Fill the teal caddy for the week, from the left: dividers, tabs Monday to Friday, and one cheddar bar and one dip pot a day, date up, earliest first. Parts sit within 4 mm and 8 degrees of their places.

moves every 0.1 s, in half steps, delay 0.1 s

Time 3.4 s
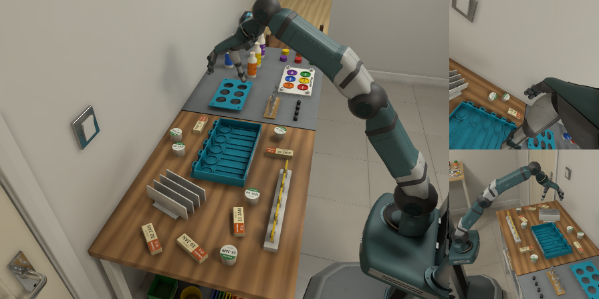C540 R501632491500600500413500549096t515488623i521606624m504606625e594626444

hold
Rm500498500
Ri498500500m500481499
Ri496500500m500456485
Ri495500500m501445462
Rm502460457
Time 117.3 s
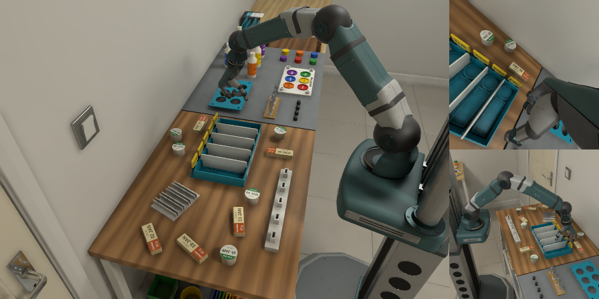C540 R510682535543589487420544540029t516503625i519532577m505563606e570588477

Ri500502496m500511505 B500500516
Ri500502496m500512505 B500500529
R498500496i500502496m500512504 B500500541
Ri500502497m500513503 B500500552
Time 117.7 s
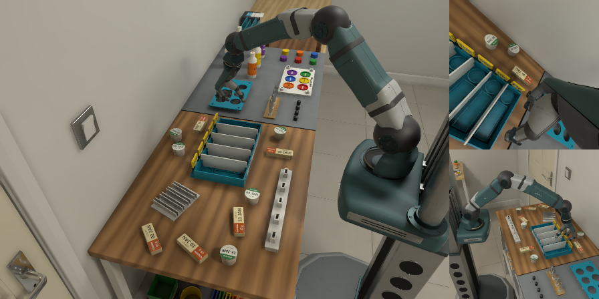C540 R504683529543589489418544536038t516503625i520535572m505577613e567588472

Ri500502497m500513502 B500500561
Ri501502497m500513502 B500500568
R499500498i501503497m500510502 B500500575
Ri501503497m500507502 B500500579
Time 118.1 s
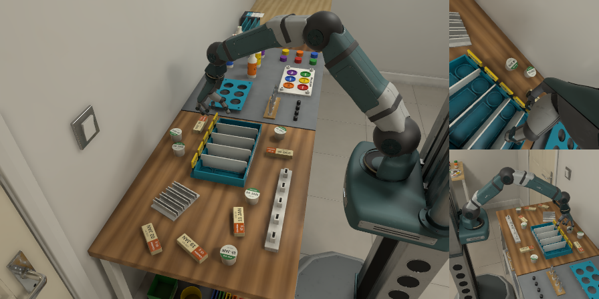C540 R488683504545589497413544520047t516503625i520538567m504594616e559588460

Ri500503498m500505502 B500500582
Ri500503498m500505502 B500500583
Rm500505502 B500500582
Rm500505501 B500500579
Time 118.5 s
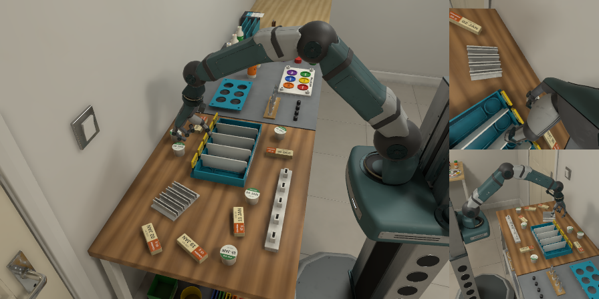C540 R473683469544589508410544499053t516503625i521542564m504602619e553588442

Rm500505501 B500500574
Rm500505501 B500500567
Rm500505501 B500500559
Rm500505501 B500500550
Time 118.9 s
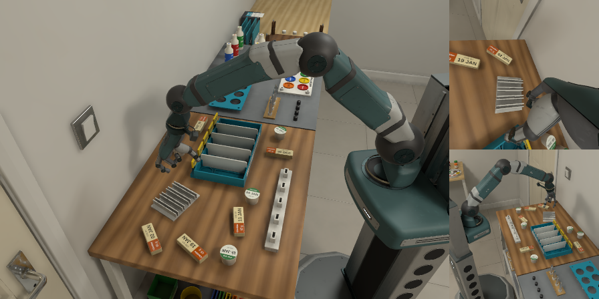C540 R467683436542589517412544481057t516503625i521542564m504608621e551588427

R501498502m500505501 B500500539
Rm500505501 B500500528
R499500503m500505500 B500500516
R499502503m500505500 B497500506
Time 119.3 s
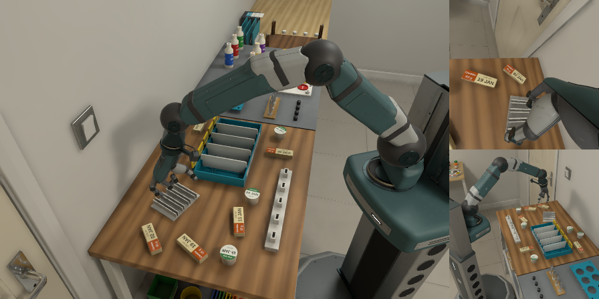C540 R467682420539589521415544472060t516503625i521542564m504615622e551587420

Rm500505500 B485500500
Rm500505500 B469500499
Rm500505499 B454500499
Rm500505499 B447500499
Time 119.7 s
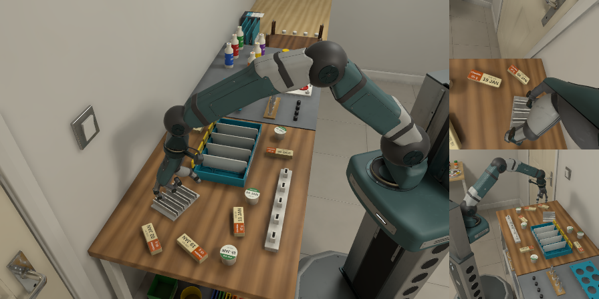C540 R475683421540589521415545472064t516503625i521542564m504622622e562588424

Rm500504499 B448500499
B456500500
B469500500
B485500500
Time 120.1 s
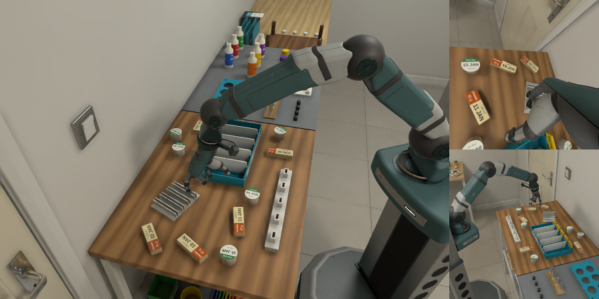C540 R494682427539590521415544472066t516503625i521542564m504626621e579588429

R496502500
hold
hold
hold
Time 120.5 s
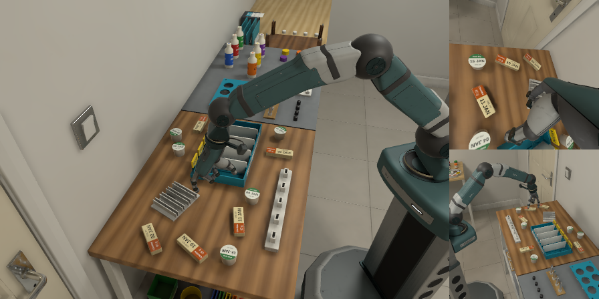C540 R496683428540589521415544472066t516503625i521542564m504626621e580588429

hold
hold
R510502511501502502500
R524504524500504504500
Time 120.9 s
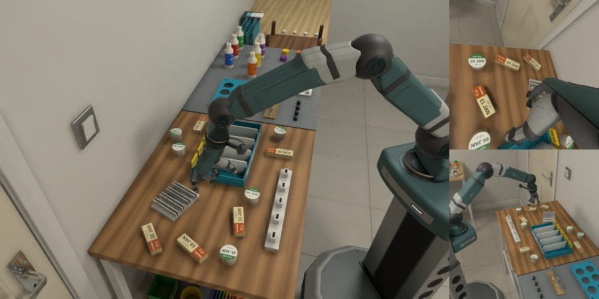C540 R496683428539589521415544472066t516503625i521542564m504626621e581587429

R544506545500508509500
R558510562501510515500
R571512575502512517500
R576514580502512517500
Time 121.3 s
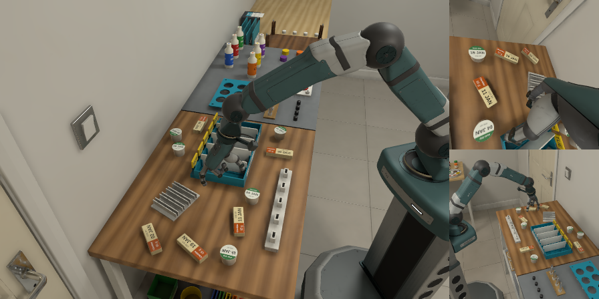C540 R505684438533592519410537477066t516503625i521542564m504626621e590578434

R576514580504514516500
R576514580504514516500
R577514582507514517500
R576516584508514516500
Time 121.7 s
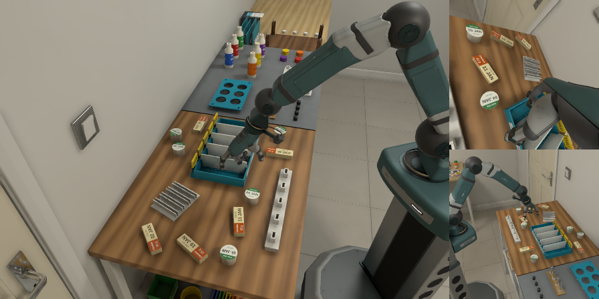C540 R521687454524595519404526488066t516503625i521542564m504626621e602571438

R576516584510514515500
R575516583510514515500
R575516583512514514500
R575516583514514513500
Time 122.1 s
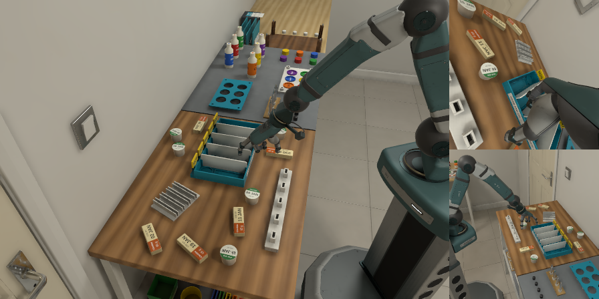C540 R535691470514596523401515499066t516503625i521542564m504626621e610568442

R575518583514514513500
R571524580515516510500
R560540566513512507500
R544554549509508504500
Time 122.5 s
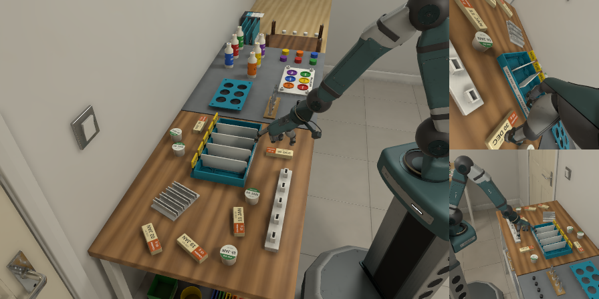C540 R550695486509595531401506510066t516503625i521542564m504626621e613568448

R525554530505506502500
R512542514503502501500
R505522504
R501508502
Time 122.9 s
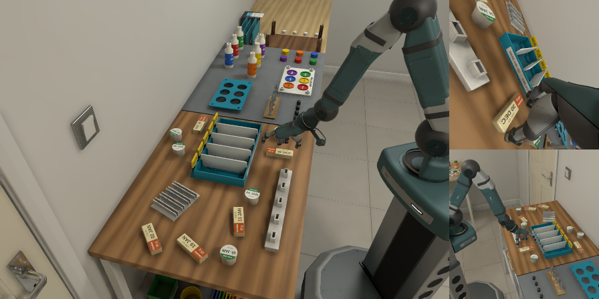C540 R554705491509594534401504513066t516503625i521542564m504626621e607572454

hold
hold
R500510500
R500520500
